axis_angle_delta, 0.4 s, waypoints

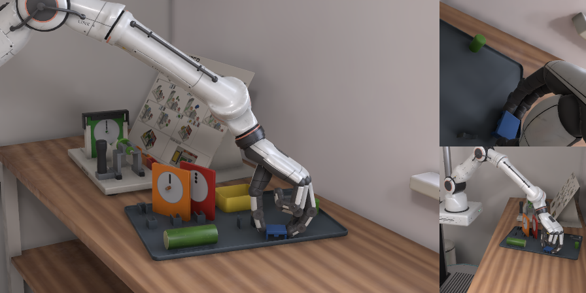R 740 -304 849, -14 -8 -99, 89 -44 -9, 41, tips 21 33 177, 34 95 178, 9 96 178, -14 57 93, -31 56 84. Base. Camera 6 -1527 1450, 42 86 -29, 90 -43 2

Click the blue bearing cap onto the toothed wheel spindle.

position: -0.3 0.1 -0.6; rotation: 0.22 0.98 0.01 1.0; gripper: 2.3; thumb: 0.3 3.2 -0.9; index: -0.2 -1.5 -0.4; middle: 0.0 -1.4 -0.5; ring: 0.0 0.0 -0.7; little: 0.1 0.2 -0.6
base: 0.0 0.0 0.0
